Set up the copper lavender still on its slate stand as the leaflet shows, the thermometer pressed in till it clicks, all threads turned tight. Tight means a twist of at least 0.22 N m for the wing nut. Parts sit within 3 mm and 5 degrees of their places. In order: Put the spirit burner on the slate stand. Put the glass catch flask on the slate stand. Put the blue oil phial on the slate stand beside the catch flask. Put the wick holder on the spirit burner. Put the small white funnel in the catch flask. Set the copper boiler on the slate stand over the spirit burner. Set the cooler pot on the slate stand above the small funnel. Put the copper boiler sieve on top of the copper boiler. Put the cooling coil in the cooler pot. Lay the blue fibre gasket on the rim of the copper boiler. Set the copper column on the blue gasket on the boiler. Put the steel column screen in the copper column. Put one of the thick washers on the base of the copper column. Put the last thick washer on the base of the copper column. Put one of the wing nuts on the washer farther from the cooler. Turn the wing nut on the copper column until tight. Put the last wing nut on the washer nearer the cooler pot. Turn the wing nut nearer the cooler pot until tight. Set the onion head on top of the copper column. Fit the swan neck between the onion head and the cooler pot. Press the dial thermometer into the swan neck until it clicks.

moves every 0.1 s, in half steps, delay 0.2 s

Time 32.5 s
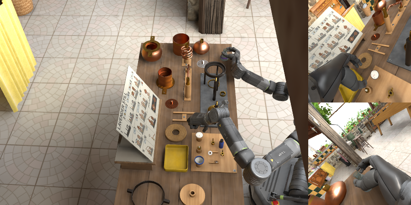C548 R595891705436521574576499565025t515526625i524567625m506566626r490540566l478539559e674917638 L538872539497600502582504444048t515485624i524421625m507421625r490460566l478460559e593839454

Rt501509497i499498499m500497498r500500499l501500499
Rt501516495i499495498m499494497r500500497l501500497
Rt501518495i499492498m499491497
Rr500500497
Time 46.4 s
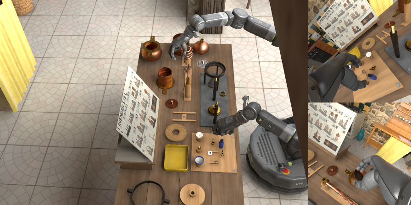C548 R517849647499596474400497492030t515524625i524569625m506570626r490540566l479539559e606826702 L570872531497600500600503493048t515485624i524421625m507421625r490460566l478460559e661839483

hold
hold
hold
hold
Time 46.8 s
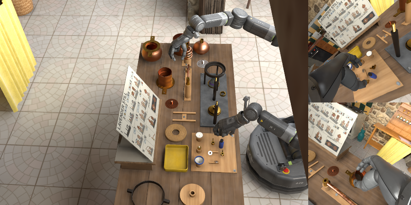C548 R517849646499597474400497491030t515524625i524569625m506570626r490540566l479539559e606826702 L570872529497600501600504493048t515485624i524421625m507421625r490460566l478460559e661839483

hold
L504504505
L504512509
L505524512500502500500
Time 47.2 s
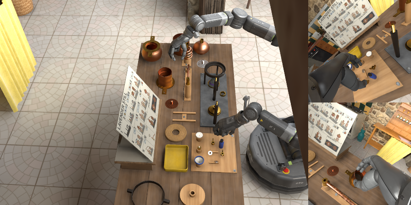C548 R517849647499597474400497492030t515524625i524569625m506570626r490540566l479539559e606826702 L570872530496600501600504493048t515485624i524421625m507421625r490460566l478460559e660839483

L502534513
L497538505
L493534496
L492522494
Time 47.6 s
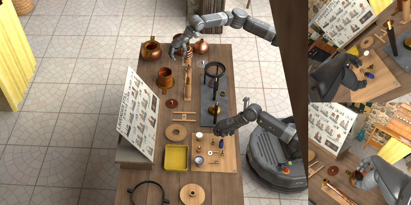C548 R517849647499597474400497492030t515524625i524569625m506570626r490540566l479539559e606826702 L570878532497600501600504492048t515485624i524421625m507421625r490460566l478460559e660841483

L494514495
hold
hold
hold
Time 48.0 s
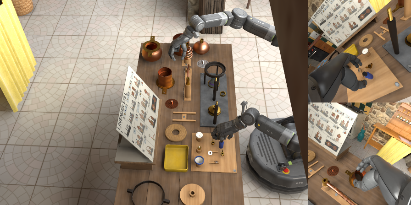C548 R517849646499597474400497491030t515524625i524569625m506570626r490540566l479539559e606826702 L569883531497600501600503492048t515485624i524421625m507421625r490460566l478460559e660842483

hold
L502504501t500497500i500503500m500503500
L502514501t500494500i500505500m500505500
L501528503i500505500
L501538503t500495500i500505500m500505500
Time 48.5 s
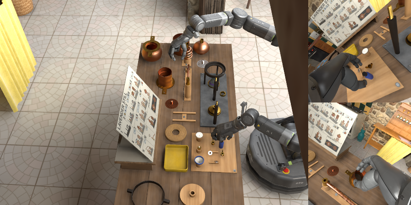C548 R517849647499597474400497491030t515524625i524569625m506570626r490540566l479539559e606826702 L569884531496600501600504492044t515483624i524424625m507424625r490460566l478460559e660843483

L502536501t500496500i500505500m500505500
L502530501t500496500i500505500m500505500
L502520501499500502500t500496500i500505500m500505500
L504512502t500496500i500505500m500505500
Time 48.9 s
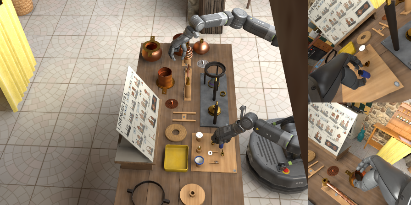C548 R517849647499597474400497491030t515524625i524569625m506570626r490540566l479539559e606826702 L568893531496600501600504492031t515477624i524431625m507431625r490460566l478460559e660845483

Lt500496500i500505500m500505500
Lt500496500i500505500m500505500
Lt500496500i500505500m500505500
Lt499495500i500505500m500505500
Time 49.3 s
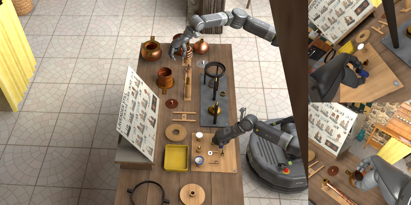C548 R517849646499597474400497491030t515524625i524569625m506570626r490540566l479539559e606826702 L569894531496600500600504492022t516473624i524436626m507436625r490460566l478460559e660846483

Lt499500500i500501500m500506500
Lt500496499i499502499m499502499
Lt501488497i499505498m499504498r500500498l501500498
Lt502483495i499507498m499505497r500500497
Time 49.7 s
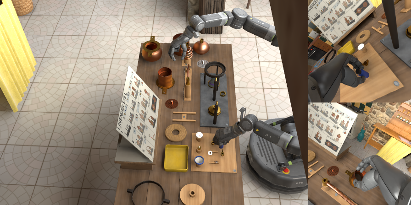C548 R517849647499597474400497491030t515524625i524569625m506570626r490540566l479539559e606826702 L569894531496600500600504492018t515472625i524439625m506439626r490460566l478460559e660846483

Lt502487496i499506498m500505497l501500497
Lt502487496i499507498m500506497r500500497
Li499508498r500500497l500500498
Lt501487497l500500498
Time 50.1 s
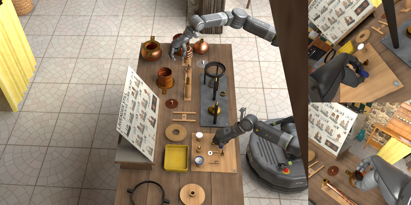C548 R517849647499597474400497491030t515524625i524569625m506570626r490540566l479539559e606826702 L569894531496600500600504492016t515470624i524439625m506439625r490460562l479460556e660846483

Lm500507498r500500497l500500498
L502492501t502486496l500499498
L502480501t502485495r500499497l500499498
L508464511m499507497l500499498e496482503
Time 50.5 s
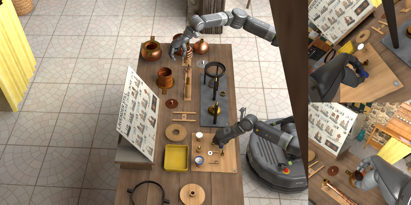C548 R517849646499597474400497491030t515524625i524569625m506570626r490540566l479539559e606826702 L569894531496600500600504492016t515471624i524440626m507439626r490460560l479460554e660846483

L519452524i498508497r500499498l500499498
L535452545t502484496i498509497r500499498l500499498
L553462566
L565472584
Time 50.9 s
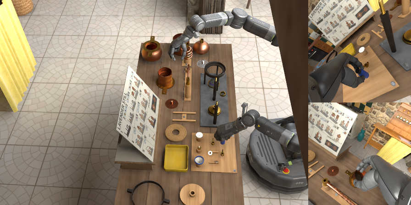C548 R517849647499597474400497491030t515524625i524569625m506570626r490540566l479539559e606825702 L572886535496600500600504492016t515470624i524439626m506439625r490459557l478459552e660842483

L571484592t503482495m500508497r500498499
L568492594
L564496597m500508496e450478526
L557496602i498510497
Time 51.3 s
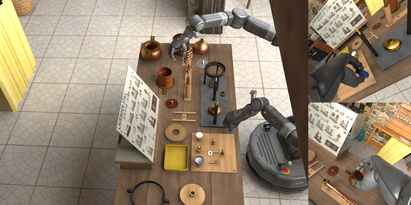C548 R517849647499597474400497491030t515524625i524569625m506570626r490540566l479539559e606826702 L588882556495600500600505493015t515470624i524439626m506439626r490457556l478458551e656841485

L543498606
L529498612
L514498616e397478588
L496498615e403476603
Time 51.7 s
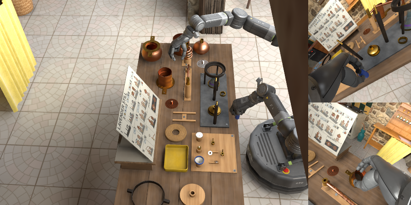C548 R517849647499597474400497492030t515524625i524569625m506570626r490540566l479539559e606826702 L595882579496600500600504492015t515470624i524439626m506440625r490457556l478458551e639836496

L482498612e415482607
L471498611e425490608
L461500608500502500500e438496605
L458502602e450500603
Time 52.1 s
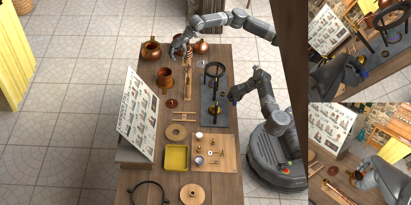C548 R517849647499597474400497492030t515524625i524569625m506570626r490540566l479539559e606826702 L592882599496600500600504492015t515470624i524439626m506440625r490457556l478458551e621832518

L461504592e462504593
L469510576502500501500
L478518554
L487522529
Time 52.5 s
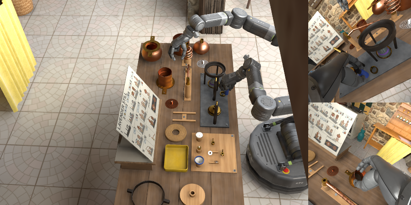C548 R517849647499596474400497491030t515524625i524569625m506570626r490540566l479539559e606826702 L583884619497600500600503492015t515470624i524439626m506440625r490457556l478458551e612832538

L495522509
L500516500
hold
L501500498
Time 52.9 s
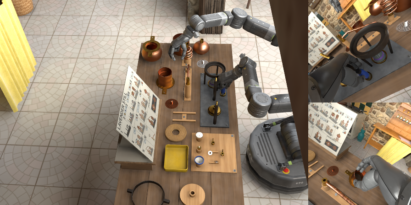C548 R517849647499597474400497491030t515524625i524569625m506570626r490540566l479539559e606826702 L581889623497600500600503492015t515470624i524439626m506440625r490457556l478458551e611835542

hold
hold
hold
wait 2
L502496496
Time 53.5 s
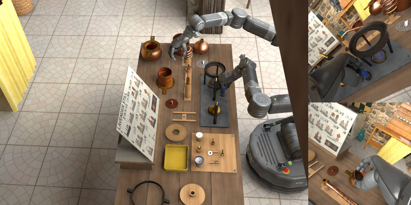C548 R517849647499596474400497492030t515524625i524569625m506570626r490540566l479539559e606826702 L581889623496600500600504492015t515470624i524439626m506440625r490457556l478458551e611835542

hold
L502498496
hold
hold
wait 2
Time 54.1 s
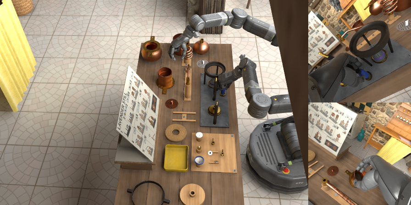C548 R517849647499596474400497491030t515524625i524569625m506570626r490540566l479539559e606826702 L581889623496600500600504492015t515470624i524439626m506440625r490457556l478458551e611836541

L504502497
L504506497503500499500
L504508497
L504508497
L503510499
L503510499
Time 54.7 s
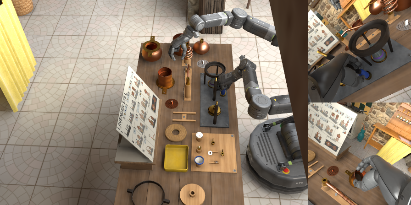C548 R517849647499596474400497491030t515524625i524569625m506570626r490540566l479539559e606826702 L581890623497600501600503492015t515470624i524439626m506440625r490457556l478458551e611837541

L503510499
L501508498
L501506498
L503504499
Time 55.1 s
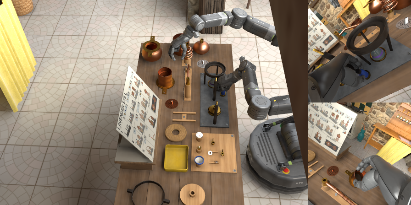C548 R517849647499596474400497491030t515524625i524569625m506570626r490540566l479539559e606826702 L582893623497600501600503492015t515470624i524439626m506440625r490457556l478458551e610838541

L501498498i498510496m500507497
hold
L501498498
hold
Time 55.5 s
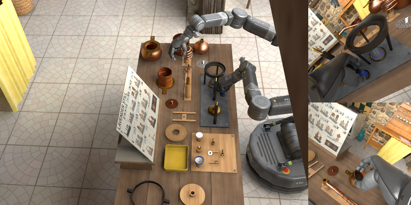C548 R517849647499596474400497491030t515524625i524569625m506570626r490540566l479539559e606826702 L581893623497600501600503492015t515470625i524440625m507440625r490457556l478458551e610839541

hold
hold
L503498499t502485496i498508498m499505498
Lt501494499i499503499m500502499
Lt500501500i500499500m500499500
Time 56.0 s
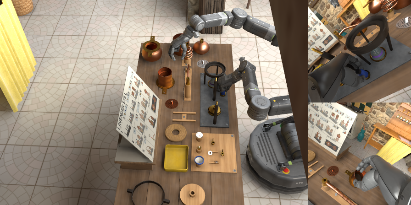C548 R517849647499596474400497491030t515524625i524569625m506570626r490540566l479539559e606826702 L581893623497600501600503492016t515470625i524439625m506440625r490457556l478458551e610839541

Lt500501500
Lt500502500i500498500m500498500
Lt500502500i500498500m500498500
Lt500505500i500494500m500494500r500501501l500500501
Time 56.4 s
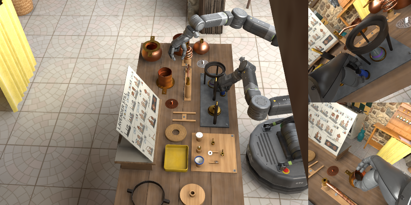C548 R517849647499596474400497491030t515524625i524569625m506570626r490540566l479539559e606826702 L581893623497600501600503492020t515473625i524437626m506437625r490457556l478458551e610839541

Lt500507500i500491500m500491500r500502504l500501504
L503496499t500505500l500501503
Lr500502506l501502505
Lr500500504l500500503
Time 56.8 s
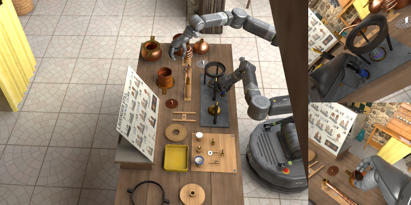C548 R517849647499596474400497491030t515524625i524569625m506570626r490540566l479539559e606826702 L581893623497600501600503492035t515479625i524429626m506429625r490459559l478459554e610839541

Lr500500504l500500503
Lt500499500r499500503l500500502
hold
Lr500500502
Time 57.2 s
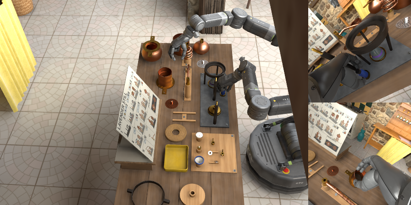C548 R517849647499596474400497491030t515524625i524569625m506570626r490540566l479539559e606826702 L582893623497600501600503492035t515478625i524428626m506428625r490459565l478460558e610838541

Lr500500501l501500501
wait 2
Rt500499500i500502501m500499499 Ll500501501
Rt500492501i499510502m500493497
Rt499480502i496522502m499481480
Rt500470500i495527500m500475462
Rt500472497i495526496m500481459
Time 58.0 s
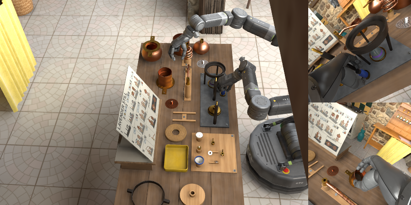C548 R517849647499596474400497491035t515520625i523575627m506566624r490540566l479539559e606826702 L581893623497600501600503492035t515478625i524428626m506428625r490459566l478461560e610838541

Rt501482496i495515496m501493469
Rt500491498m501498488
Rm501500495
Rm500500498
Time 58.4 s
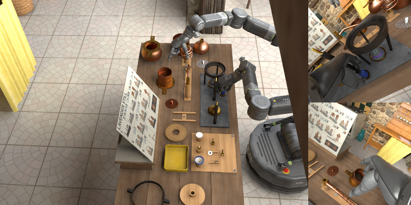C548 R517849647499596474400497491068t515489623i516602625m506543577r490540566l479539559e606826702 L581893623497600501600503492035t515478625i524428626m506428625r490459566l478461560e610838541

hold
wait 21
Rt500503501i499500500 L501496498i500501500
Rt500511501i499494500 L501486498t500504500i500496500m500496500
Rt500516501i499489500 L502472496
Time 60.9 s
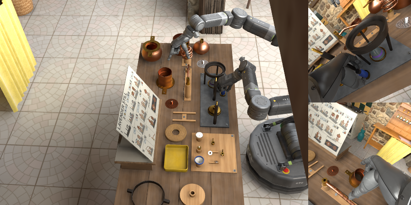C548 R517849647499596474400497491068t515489623i515601625m506543575r490540566l479539559e606826702 L581893623497600501600503492035t515478625i524428626m506428625r490459566l478461560e610838541

Rt500514500i500489500 L504454497
Rt500512500i500489500 L505444496
Rt500503500i500498500 L514440482
Rt501512500i501489500m500500498r500500499l500500499 L528440465
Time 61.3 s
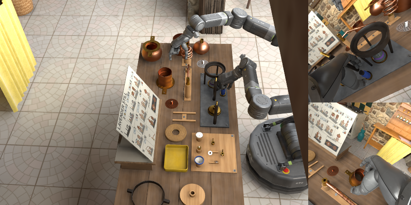C548 R517849647499596474400497491046t515505624i515589625m506543575r490540566l479539559e606826702 L582885623497600501600503492042t515482625i524424626m507424625r490459566l478461560e611835540

Rt500503500i500498500m500500499r499500500l500501500 L545446440500502500500e525468439
Rt500504500i500495500 L560454421500504500500e537472418
Rt500508499i500492499 L568464409500506500500e545484406
Rt501519497i502480497m500500497r500500497l501500498 L572470407500506500500e552492405
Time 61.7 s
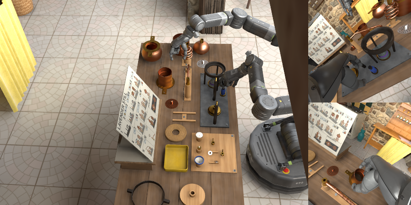C548 R517849647499596474400497491036t515512624i515583626m506543574r490540566l478539559e606826702 L590874612496600502599504490042t515482625i524424626m507424625r490459566l478461560e616828529

Rt500502500i500497500m500500501r501500500l501499500 L570478406498508499500e560500403
Rt499493501i499507501 L562480404498508499500e571508399
Rr500500502 L550486397499508497500e588518393
Rl500500501 L531490390499508497500e606526393
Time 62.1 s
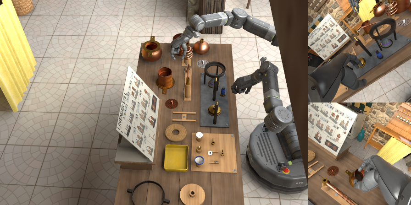C548 R517849647499596474400497491029t515516624i515578625m506543574r491540566l479539559e606825702 L605869589496600502599504485043t515482625i524424626m507424625r490459566l478461560e629828508

Rt500498500 L502494388500508500500
L475498389500508500500
L448502401498508499500
L429506411498508499500
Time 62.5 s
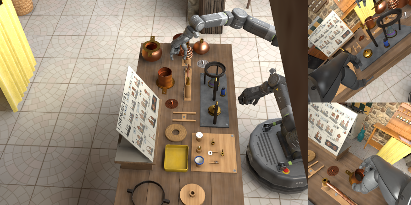C548 R517849647499597474400497491034t515513624i515581626m506543575r490540566l479539560e606826702 L605868569496600502598504479043t515482625i524424626m507424625r490459566l478461560e652835488

L418510423500508500500
L410512430499508502500
L405512436499508502500
L404512443499506502500e477506508
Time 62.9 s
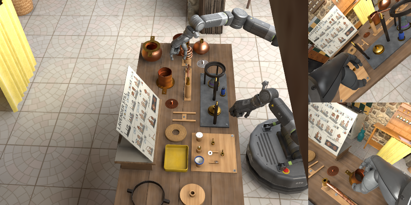C548 R517849647499597474400497492034t515513624i515581626m506543575r490540566l479539560e606826702 L588870552497600502596503474043t515482625i524424626m507424625r490459566l478461560e660841483

L401514443499506502500e467502515
L402516446499506502500
L402518446499506502500
L402524446499504502500
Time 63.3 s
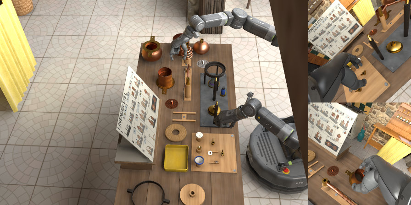C548 R517849647499597474400497492034t515513624i515581626m506543575r490540566l479539560e606825702 L567873539498600502595503469043t515482625i524424626m507424625r490459566l478461560e654843486

L404528450
L411534455498502504500
L429540467e455512530
L449542477
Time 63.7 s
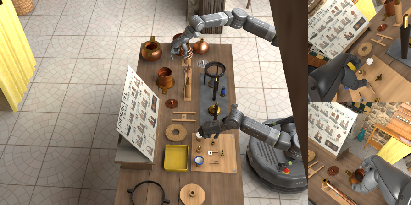C548 R517849647499597474400497492034t515513624i515581626m506543575r490540566l479539560e606826702 L545881527497600502594503467043t515482625i524424626m507424625r490459566l478461560e644846492

L470532489
L484522496
hold
L499502502
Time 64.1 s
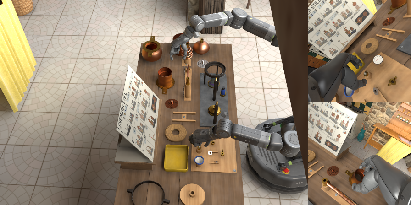C548 R517849647499597474400497492034t515513624i515581626m506543575r490540566l479539560e606826702 L539887524497600502594504467043t515482625i524424626m507424625r490459566l478461560e639848495

hold
hold
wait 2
R503498499 L502496505
L503496506
